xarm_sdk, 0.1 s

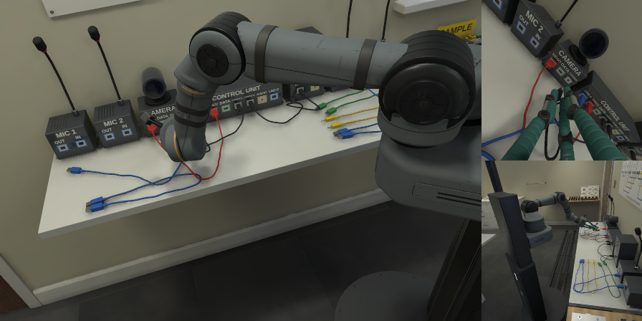R 699 -45 833, 60 -66 -45, 30 -34 89, 15. Base. Camera 134 632 1389, 38 -68 -63, -91 -40 -11
arm.set_servo_cartesian([698.7, -45.2, 832.6, 116.7, -0.4, 42.3])
arm.set_gripper_position(100)
base.move(0.0, 0.0, 0.0)

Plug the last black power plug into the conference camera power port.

arm.set_servo_cartesian([704.5, -63.0, 817.6, 117.0, -0.1, 40.3])
arm.set_gripper_position(45)
base.move(0.1, 0.1, 0.0)
